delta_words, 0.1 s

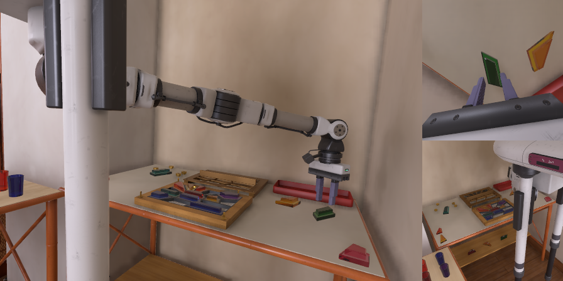R 382 238 735, 0 100 0, -52 0 85, 33. Base. Camera 297, 1 10 100, 100 -6 0

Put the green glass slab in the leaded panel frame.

R down 14 away 1 ccw 1 B500500500
